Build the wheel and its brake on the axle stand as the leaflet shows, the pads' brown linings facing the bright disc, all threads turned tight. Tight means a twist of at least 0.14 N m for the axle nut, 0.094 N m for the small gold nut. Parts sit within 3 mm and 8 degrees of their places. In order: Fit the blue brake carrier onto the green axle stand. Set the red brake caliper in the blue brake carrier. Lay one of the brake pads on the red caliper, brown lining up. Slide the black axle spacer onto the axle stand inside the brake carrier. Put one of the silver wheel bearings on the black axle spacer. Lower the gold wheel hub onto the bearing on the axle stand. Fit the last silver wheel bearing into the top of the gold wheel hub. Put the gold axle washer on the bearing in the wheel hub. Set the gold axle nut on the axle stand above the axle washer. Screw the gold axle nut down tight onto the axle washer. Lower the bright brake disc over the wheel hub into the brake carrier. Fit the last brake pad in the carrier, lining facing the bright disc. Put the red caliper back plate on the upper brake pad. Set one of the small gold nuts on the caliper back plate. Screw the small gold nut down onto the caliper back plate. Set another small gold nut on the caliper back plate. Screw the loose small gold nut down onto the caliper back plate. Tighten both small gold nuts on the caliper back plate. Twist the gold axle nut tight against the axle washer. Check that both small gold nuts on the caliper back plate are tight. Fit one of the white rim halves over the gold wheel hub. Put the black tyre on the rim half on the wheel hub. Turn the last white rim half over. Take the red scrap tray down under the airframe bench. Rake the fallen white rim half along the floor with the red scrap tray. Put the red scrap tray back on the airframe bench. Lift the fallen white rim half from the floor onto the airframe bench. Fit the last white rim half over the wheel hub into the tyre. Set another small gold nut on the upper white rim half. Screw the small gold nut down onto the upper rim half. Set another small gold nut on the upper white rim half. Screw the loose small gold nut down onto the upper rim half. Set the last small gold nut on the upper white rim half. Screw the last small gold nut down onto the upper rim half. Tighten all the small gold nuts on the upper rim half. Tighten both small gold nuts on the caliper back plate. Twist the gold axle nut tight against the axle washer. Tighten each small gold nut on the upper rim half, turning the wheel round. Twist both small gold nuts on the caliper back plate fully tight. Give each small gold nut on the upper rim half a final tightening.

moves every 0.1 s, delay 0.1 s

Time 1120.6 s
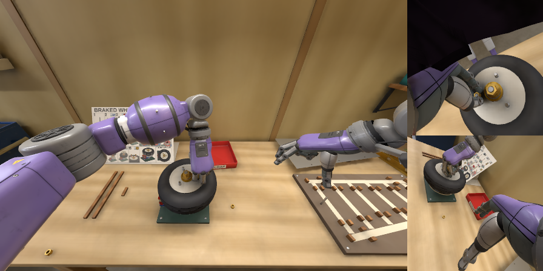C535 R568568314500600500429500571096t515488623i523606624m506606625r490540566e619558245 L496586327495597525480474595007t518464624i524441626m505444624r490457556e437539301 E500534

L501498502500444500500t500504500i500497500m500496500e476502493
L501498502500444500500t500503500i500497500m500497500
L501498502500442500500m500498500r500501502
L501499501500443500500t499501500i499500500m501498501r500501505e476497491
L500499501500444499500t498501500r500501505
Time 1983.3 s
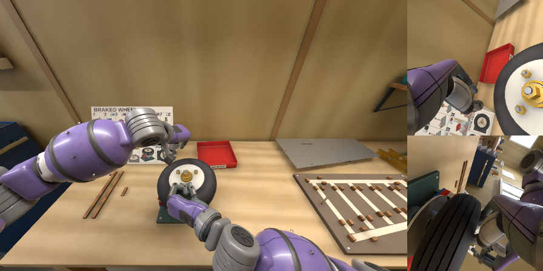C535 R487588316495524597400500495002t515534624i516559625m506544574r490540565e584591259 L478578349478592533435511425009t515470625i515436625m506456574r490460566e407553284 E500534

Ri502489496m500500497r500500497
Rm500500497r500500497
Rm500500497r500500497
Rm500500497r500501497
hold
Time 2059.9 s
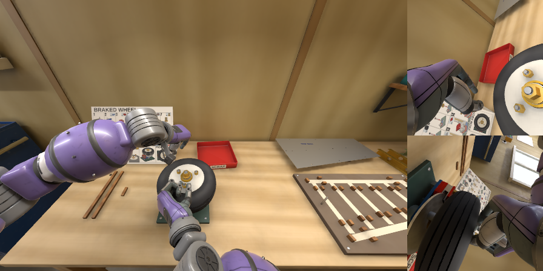C535 R485587317526524593404496528004t515531625i516558626m507543574r490540566e563603250 L478578349478592533435511425009t515470625i515436625m506456574r490460566e407553284 E500534

Rt501508498i501495498m500500499r500500499
Rt501512497i501491497m500500497r500500497
hold
Ri502491497m500500497r500500497
Rm500500497r500500497
Rm500500497
Rm500500497r500500497
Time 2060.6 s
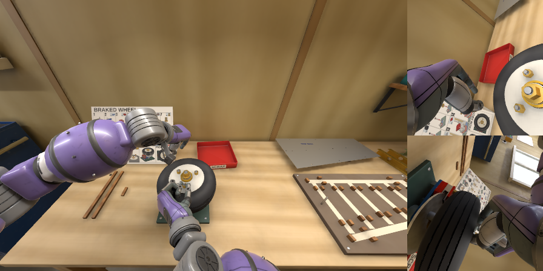C535 R486587317526524593404496528002t515534624i517557625m507543570r490540562e563603250 L478578349478592533435511425009t515470625i515436625m506456574r490460566e407553284 E500534

hold
Rm500500497r500501497
hold
R499500501m500500497r500501498
hold
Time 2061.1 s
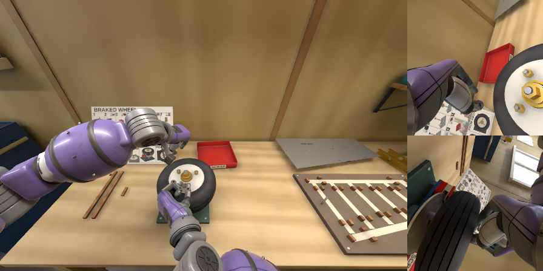C535 R486587317526524593404496528002t515534624i517557625m507543565r490541557e563603250 L478578349478592533435511425009t515470625i515436625m506456574r490460566e407553284 E500534

hold
Rm500501499r500501499
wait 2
R499501500500501500500t502518494i502484494m500500501r500500501
R499501501500503500500t503528488i504475487
R498500501500506500500t504531486i505473485
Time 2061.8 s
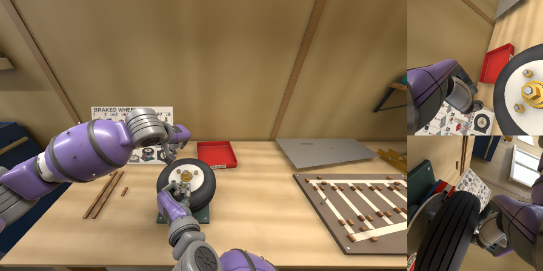C535 R485588317527524593404496529002t515534624i516556625m507544564r490542556e562603250 L478578349478592533435511425009t515470625i515436625m506456574r490460566e407553284 E500534

R498500501500508500500i506472485m500501499r500501500
R498500501500510500500i505473486
R498500501500512500500t505531486r500501499
R498500501500511500500
R498500501500510500500
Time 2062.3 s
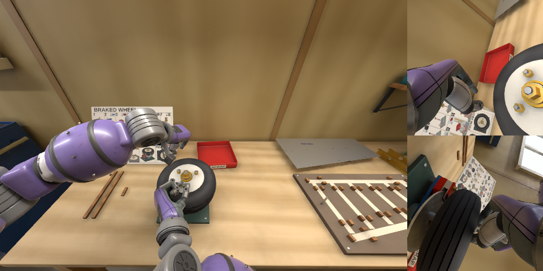C535 R485588317542524587411495545002t515534624i516555625m507545563r490543556e553604248 L478578349478592533435511425009t515470625i515436625m506456574r490460566e407553284 E500534

R499500500500507500500
R499500500500505500500
R500500500500503500500
hold
hold
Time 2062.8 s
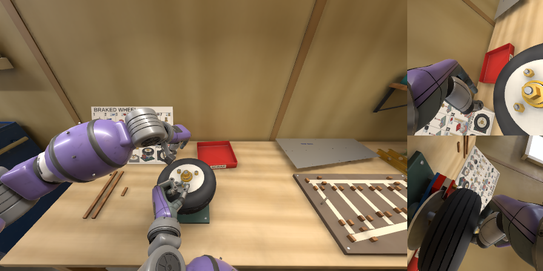C535 R485587317550524583415495553002t515534624i516555625m507545563r490544556e546605247 L478578349478592533435511425009t515470625i515436625m506456574r490460566e407553284 E500534

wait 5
R501500500500502500500
R500500500500503500500
R500500500500505500500
R500500500500507500500
R500500500500507500500
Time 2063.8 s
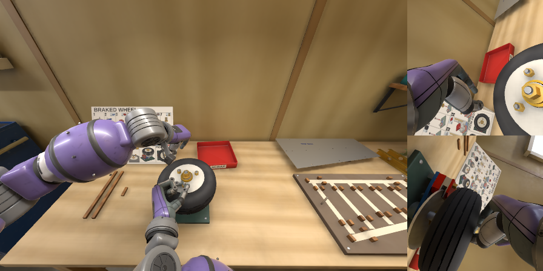C535 R485588317554524581418495557002t515534624i516555625m507545563r490544556e544605246 L478578349478592533435511425009t515470625i515436625m506456574r490460566e407553284 E500534

R500500500500505500500t506532485i505474487
hold
R501500500
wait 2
Rt503517494i502486495
R500500500t500501500i500499500
Rt500499500i500501500
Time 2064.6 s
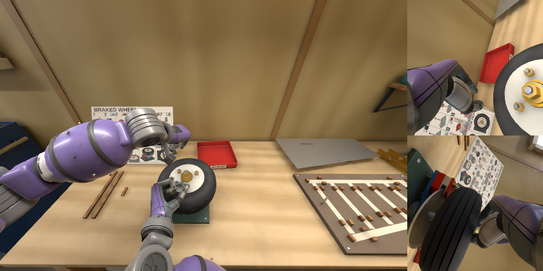C535 R485588317558524578421495561002t515533624i516556625m507545563r490544556e541605246 L478578349478592533435511425009t515470625i515436625m506456574r490460566e407553284 E500534

Rt500499500i500501500e499499504
R500499500t500499499i500501499
Rt500498499i500502499e501498508
Rt501496500i500503500
Rt501497500
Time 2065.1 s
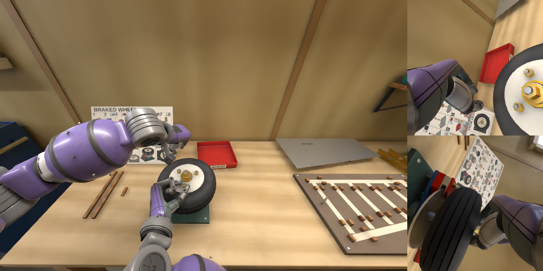C535 R485587317559524577421495561007t514530624i516559624m507545563r490544556e541604248 L478578349478592533435511425009t515470625i515436625m506456574r490460566e407553284 E500534

Rt500499500m500500503r500498504
Rt500501500i499502500m500499506r500499505
R499499498t500502500m500497506r500499505
R494498493500498499500m499499506r500499505
R489497488499495498500m499501504r500499505e501497506
